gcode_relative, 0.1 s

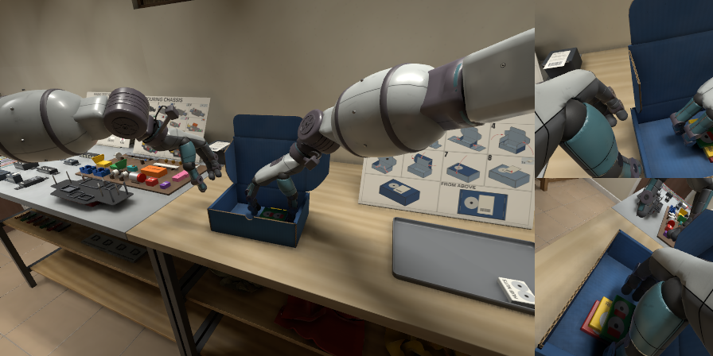R 655 -27 895, -1 1 -100, -7 100 1, 83, tips 21 5 153, 30 109 155, 6 109 154. L 625 149 980, 5 -38 -92, -98 -19 3, 64, tips 21 -16 153, 30 -101 155, 6 -101 155. Base. Camera 116 -264 1279, 82 38 -43, 40 -92 -4

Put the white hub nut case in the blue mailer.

T1 G91 G1 X0.1 Y-0.5 Z3.5 A0.0 B0.0 C0.0 S82.6
T2 G91 G1 X0.0 Y0.0 Z0.0 A0.0 B0.0 C0.0 S63.9
